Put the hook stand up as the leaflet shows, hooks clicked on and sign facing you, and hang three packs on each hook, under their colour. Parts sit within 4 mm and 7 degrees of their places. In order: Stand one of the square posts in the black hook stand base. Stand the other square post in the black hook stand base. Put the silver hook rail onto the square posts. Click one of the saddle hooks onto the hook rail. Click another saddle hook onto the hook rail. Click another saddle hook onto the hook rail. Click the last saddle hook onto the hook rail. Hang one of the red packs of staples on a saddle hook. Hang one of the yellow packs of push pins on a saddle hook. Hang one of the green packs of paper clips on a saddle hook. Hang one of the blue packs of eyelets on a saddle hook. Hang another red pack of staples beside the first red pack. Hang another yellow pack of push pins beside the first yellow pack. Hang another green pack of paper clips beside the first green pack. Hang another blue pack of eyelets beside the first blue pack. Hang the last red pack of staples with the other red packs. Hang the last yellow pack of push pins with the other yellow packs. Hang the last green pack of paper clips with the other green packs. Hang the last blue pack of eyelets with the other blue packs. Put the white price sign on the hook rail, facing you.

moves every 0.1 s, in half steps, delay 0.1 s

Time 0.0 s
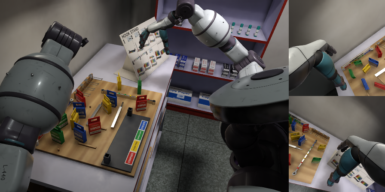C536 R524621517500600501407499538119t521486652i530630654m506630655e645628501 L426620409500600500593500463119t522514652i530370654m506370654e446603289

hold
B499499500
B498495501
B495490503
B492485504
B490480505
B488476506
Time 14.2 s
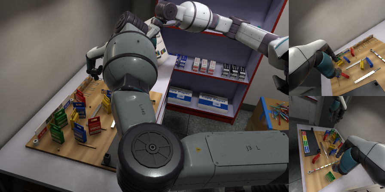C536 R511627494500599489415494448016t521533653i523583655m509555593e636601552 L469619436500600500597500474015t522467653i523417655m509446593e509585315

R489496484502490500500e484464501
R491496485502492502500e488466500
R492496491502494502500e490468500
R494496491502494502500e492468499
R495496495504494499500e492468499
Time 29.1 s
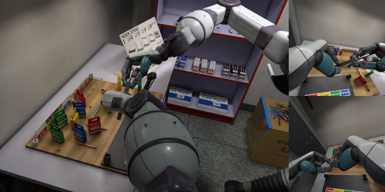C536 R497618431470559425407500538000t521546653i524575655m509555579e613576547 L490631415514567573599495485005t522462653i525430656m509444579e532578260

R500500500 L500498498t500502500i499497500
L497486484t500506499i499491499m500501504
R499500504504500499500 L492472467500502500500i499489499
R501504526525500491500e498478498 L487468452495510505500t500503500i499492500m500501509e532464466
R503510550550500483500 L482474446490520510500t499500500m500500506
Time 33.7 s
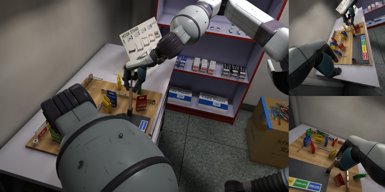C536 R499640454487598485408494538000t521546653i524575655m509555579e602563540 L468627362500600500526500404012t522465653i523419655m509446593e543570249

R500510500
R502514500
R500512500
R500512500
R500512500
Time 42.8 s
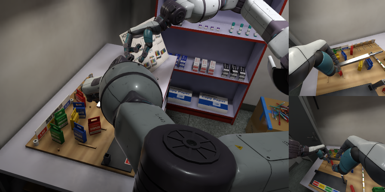C536 R500602453484571431402499522016t522532653i523583655m508555593e630562549 L470640423508592537599498485000t521456653i524429655m509444579e517563293

R490510447481522495500 L590512415562500485500e589598326
R490526457489510498500 L585510420558500485500e595596349
R495522472 L557506445541500491500e571564400
Le531528460
hold
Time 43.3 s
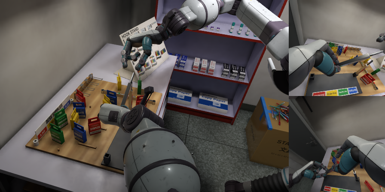C536 R498604441476562425406506534016t522532653i523583655m508555593e623564548 L488639407514567572599496485000t521456653i524429655m509444579e536583255

hold
hold
hold
L501500496
R500500498500502500500 L501502496
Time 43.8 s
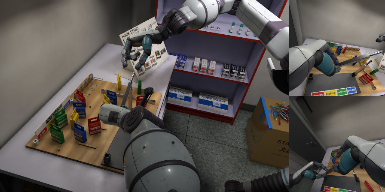C536 R498604442476562425406506534016t522532653i523583655m508555593e623564548 L488640408515567573599495484000t521456653i524429655m509444579e536584255

R500500500 Lt505476491
hold
hold
R500500498
hold
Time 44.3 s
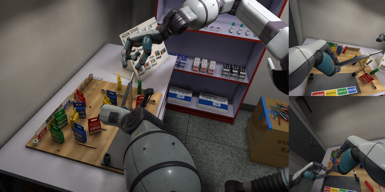C536 R498604442476562425407506535016t522532653i523583655m508555593e623564548 L488640407515567573599495484000t521456653i524429655m509444579e537584254

R503510495498500502500
R510528490495502507500
R515542483493504507500
R512544477493504507500
R503540473495502505500
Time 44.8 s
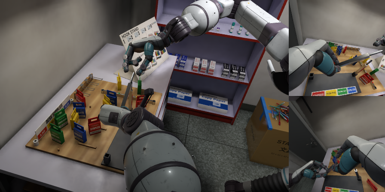C536 R499609439472559424407503537016t522532653i523583655m508555593e623569549 L488640407515567573599495484000t521456653i524429655m509444579e537584254

R496540468e471526495
R492538465498500502500e466522492 Le500498500
R489538463
R491530473
R496516487
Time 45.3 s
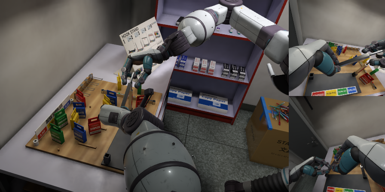C536 R498618432470557423407501537016t522532653i523583655m508555593e616576548 L488640407515567573599495484000t521456653i524429655m509444579e537584254

L500498500t506476491i504525490
hold
hold
hold
hold
R498500502
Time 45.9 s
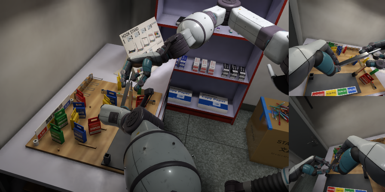C536 R498620430470557423407501537016t522532653i523583655m508555593e614578547 L488640407515567573599495484000t522456653i524429655m509444579e537584254

R499502504
hold
hold
hold
R492498503497496494500t500504500i500497500
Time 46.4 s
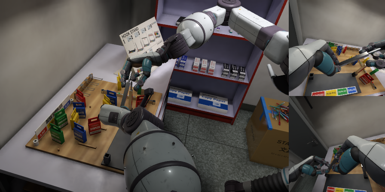C536 R497620431470557423407501537016t522532653i523583655m508555593e615578547 L488640407515567573599495484000t522456653i524429655m509444579e537584254

R485496509497492492500t499506500i500495500
R485496509497494494500i500494500
R494498503t500505500i501494500
Rt500504500i500494500
Rt500504500i500494500
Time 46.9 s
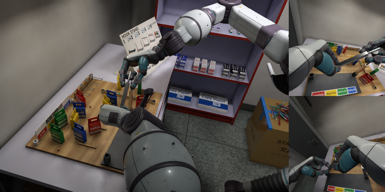C536 R495620432475556421406506534006t521539653i524576655m508555593e614575547 L488640407515567573599495484000t523456653i524429655m509444579e537584254

Rt500504500i501494500
Rt500505500
Rt501504498i501495498
Rt501512496i502487495m500500497
Rt502519493i503480492m501499496
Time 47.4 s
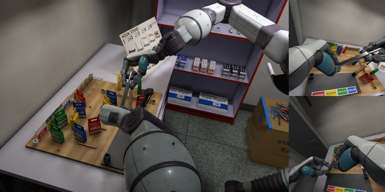C536 R496619432475556421406506534001t521542653i524572655m508555592e614575547 L488640407515567573599495484000t522456653i524429655m509444579e537584254

Rt502520493i503480492
Rt502520493m500500496
Rm500500496
Rm500500496
Ri504480492m500500496 Lt502488496i502513495
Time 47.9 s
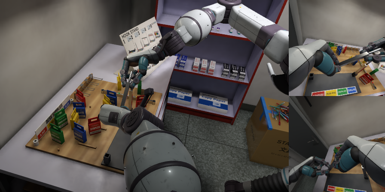C536 R496620432475556421406506534000t521543653i524571655m509554586e614575547 L488640407515567573599495484000t522456653i524429655m509444579e537584254

L500500498t499500500i500501500
Rm500500496 Lt500501500i500499500
hold
Rm500501497 Lt501500500i500499500
Li500499500
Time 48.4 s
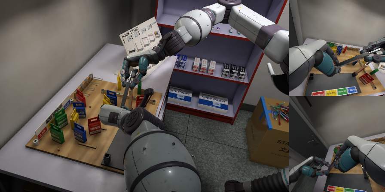C536 R496620432475556421406506534000t521543653i526571655m509554581e614575547 L488640407515567573599495484003t522459653i524427655m509444579e537584254

L498490490t500504499i499495499m500500501
Rt504519493m500501499 L495474472t500507499i499492499m500500502
R491500475511500496500 L487464452494508503500t499505500i499494500m500501509
R477504431533500490500 L480464436488520510500t499502501m500501506
R467506396547500488500e365442425 L473470428482528515500m500501509e525466479
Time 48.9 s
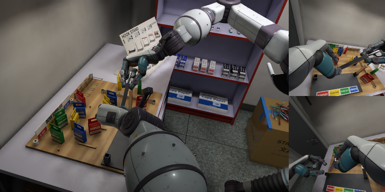C536 R495620431475558422406506534000t520543652i526571655m509556579e612574546 L487636402516568572598496483012t522465652i523420655m509445582e540581250

R465510395547500488500t505519494e361462415 L470480426481532518500m500500507e534450476
R469510406543502488500 L472486432479534518500
R473506416539500491500e382496411 L473478438478534522500
R475508417541500491500e381518404 L477486437475536521500e517512483
R472512414541500489500e384528395 L476484433475538521500e513532483
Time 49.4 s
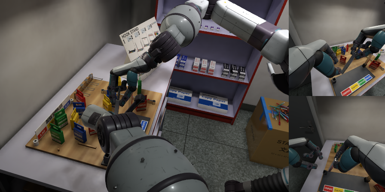C536 R487623407483586451407502536000t521543652i526571655m509556579e581565526 L480631383520583552589506455011t521464653i523419655m509446592e548571244

R466510402543502490500e384508373 L470484424474544523500e510534486
R467520398545502488500 L468486414470548528500e509518492
R475526417537500491500 L465482409469552530500e505504495
R487536451524500496500t506520493 L467480408467552530500e502494500
R497532484 L469480408465554531500e502490500
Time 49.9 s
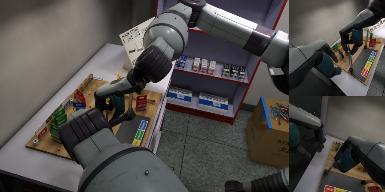C536 R480629387492598483407499536000t521543652i526571655m509556579e554566496 L472627361515596523562509422011t521464653i523419655m509446593e551576241

R500516500 L470482412465552531500
L476488435474538523500
L488496466486518511500
hold
hold
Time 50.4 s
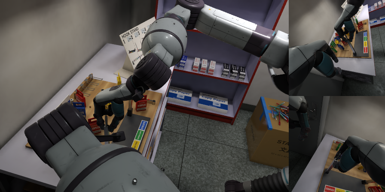C536 R480632386491598485407498537000t523543653i526571655m509556579e552567492 L466624344500600501534501406011t521464653i523419655m509446593e552575240

hold
hold
hold
L498500502
L499500504
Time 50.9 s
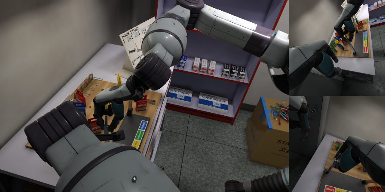C536 R480632386491598484407498537000t523543653i526571655m509556579e552566492 L466624344500600500535500406011t521464653i523419655m509446593e552575240

R500500502
hold
hold
hold
R498500500502502500500
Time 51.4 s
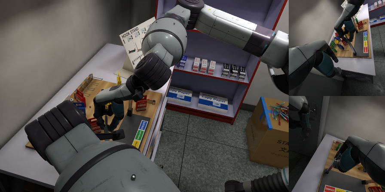C536 R480632386491598484407498537000t523543653i526571655m509556579e552567492 L466624345500600500535500406011t521464653i523419655m509446593e552575240

R494502501
R494502501500502500500
hold
hold
hold
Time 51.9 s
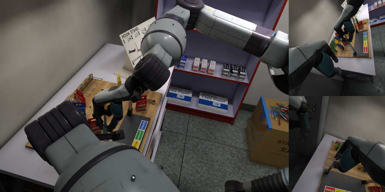C536 R479633387491598485407498538000t523543653i526571655m509556579e551567492 L466624345500600500535500406011t521464653i523419655m509446593e552575240

hold
R500502500
R500506500500502500500
R500510500
R500512500
R500512502
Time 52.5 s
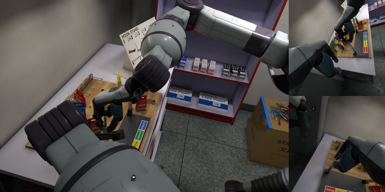C536 R479634387491598485408498539000t523543653i526571655m509556579e551567491 L466624345500600500535500406011t521464653i523419655m509446593e552575240

R502512502
R502512500
R502512500500500502500
R502512500
R502512500
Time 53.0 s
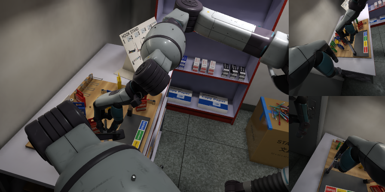C536 R479637387490598485408497539000t523543653i526571655m509556579e551569491 L466624345500600500535500406011t521464653i523419655m509446593e552575240

R502512500
R500512500
R500512500
R500512500
R500512500t505520493
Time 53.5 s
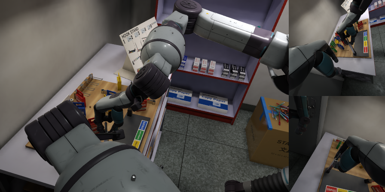C536 R480640387490598485408497539000t523543653i526571655m509556579e551571491 L466624345500600500535500406011t521464653i523419655m509446593e552575240

R500512500
R500512500
R500512500
R500512500
R500512500e500498500
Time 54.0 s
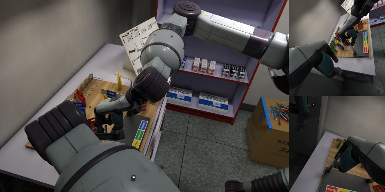C536 R480643387490598485408497539000t524543653i526571655m509556579e550574491 L466624345500600500535500406011t521464653i523419655m509446593e552575240

R500510500e500496500
hold
hold
R498502500
hold
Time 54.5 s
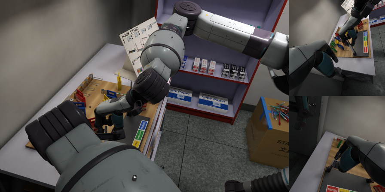C536 R480644387490598485408497539000t524543653i526571655m509556579e550573491 L466624345500600500535500406011t521464653i523419655m509446593e552575240

R500502500
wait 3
R500500500t503514496i501486495
Rt501504499i500496499
Rt500499500i500501500
hold
Rt500499500
R500496500i500501500
R500474500t501497500i500503500
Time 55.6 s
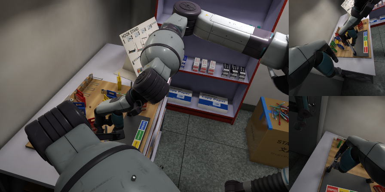C536 R480644387490598485408497539004t523541653i526573655m509556579e550573491 L466624345500600500535500406011t521464653i523419655m509446593e552575240

R500450502t501496500i500504500
R500434502e509462506
R501436506500498500500t499499500i499503500m500499505e512460510
R502444520500492500500t498500500i498502500m500498509
R505458540502484500500i498502500m500498509
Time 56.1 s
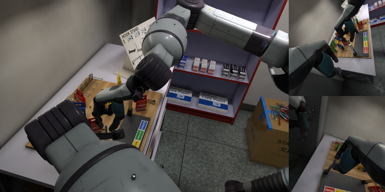C536 R480631388490598485407496538009t523537653i525578655m509555581e552567492 L466624345500600500535500406011t521464653i523419655m509446593e552574240

R506466568502472502500m500500507
R511480594504462501500t499500500m500500503e571500603
R515494617504454501500m500500503e591510620
R517496627503450504500m500500503e606514623
R517502631503448504500e612522616
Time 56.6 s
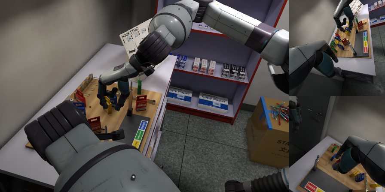C536 R482625408493599487401494509009t522537653i524579655m509554590e566565512 L466624345500600500535500406011t521464653i523419655m509446593e552574240

R518500631503448504500e612522604
R518500631504446501500e607522588
R517502631504446501500e601524573
R515504627504448501500e590530561
R514510623502450502500e576536547
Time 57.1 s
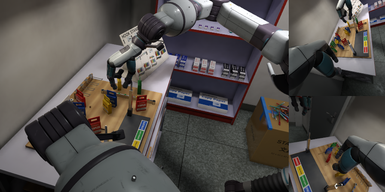C536 R487625441496599489407492464009t521537653i524579655m509554592e593570536 L466624345500600500535500406011t521464653i523419655m509446593e552575240

R513524620502450502500e564540537
R515540615505448503500
R516562611506446501500
R515574607506446501500
R513578603504448501500e511550506
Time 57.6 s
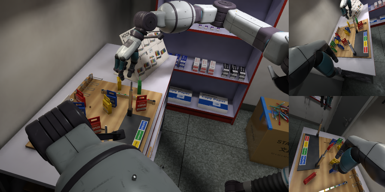C536 R491634469497600493433493427009t521537653i524579655m509554592e608581545 L466624345500600500535500406011t521464653i523419655m509446593e552575240

R513582597504450501500e500544500
R512580575504460499500e495540497
R507574550504474499500e491532496
R504552524504486499500
R501522508
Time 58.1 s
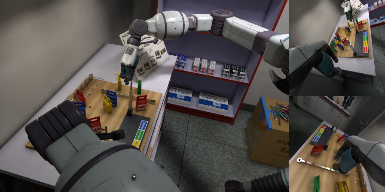C536 R494653488498600495461494408009t521537653i524579655m509554592e609592545 L466624345500600500535500406011t521464653i523419655m509446593e552575240

R500502500
hold
hold
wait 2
R500502498
hold
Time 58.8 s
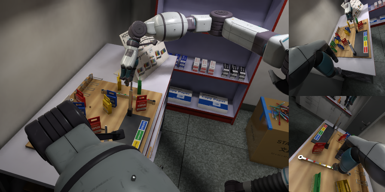C536 R494654489498600496462495408009t521537653i524579655m509554592e609593545 L466624345500600500535500406011t521464653i523419655m509446593e552575240

hold
hold
R498534500
R496568501
R498590500500500498500e488532492
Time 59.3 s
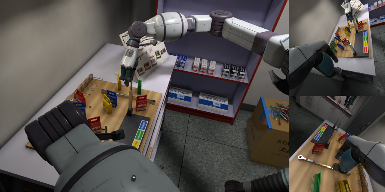C536 R494656489498600496462495408009t521537653i524579655m509554592e608594545 L466624345500600500535500406011t521464653i523419655m509446593e552575240

R498580500
R500564500
R502546500
R500522500
hold
